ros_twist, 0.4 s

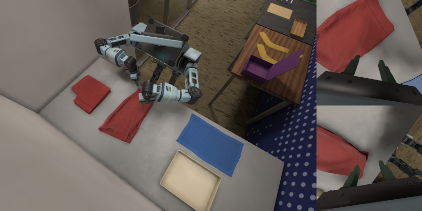R 401 -41 880, 3 25 -97, -82 -55 -17, 55. L 542 160 949, 1 -6 -100, -69 72 -5, 55. Base. Camera 903 465 1907, -37 -21 -90, -56 82 4

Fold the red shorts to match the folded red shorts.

right_twist: {linear: {x: 0.016, y: 0.013, z: -0.009}, angular: {x: 0.05, y: 0.09, z: -0.29}}
right_gripper: {position: 0.055}
left_twist: {linear: {x: -0.082, y: -0.013, z: -0.039}, angular: {x: -0.22, y: 0.02, z: 0.64}}
left_gripper: {position: 0.055}
cmd_vel: {linear: {x: 0.000, y: 0.000}, angular: {z: 0.000}}
